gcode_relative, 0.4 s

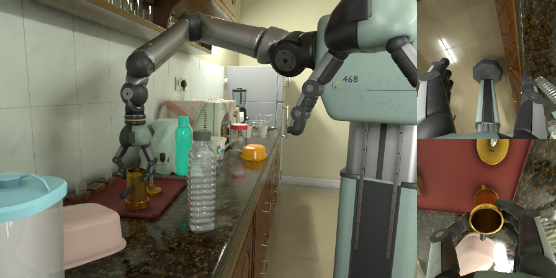R 406 -561 948, 0 0 -100, -63 78 0, 50, tips 0 -35 145, 23 24 146, 0 33 146, -23 24 146. L 585 63 1152, 0 0 -100, 0 -100 0, 126, tips 0 76 145, 23 -74 147, 0 -74 147, -23 -74 147. Base. Camera 964 137 1191, -78 -60 -16, -61 79 1

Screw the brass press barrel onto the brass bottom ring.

T1 G91 G1 X-0.4 Y-0.7 Z0.2 A0.1 B-0.1 C48.6 S35.1
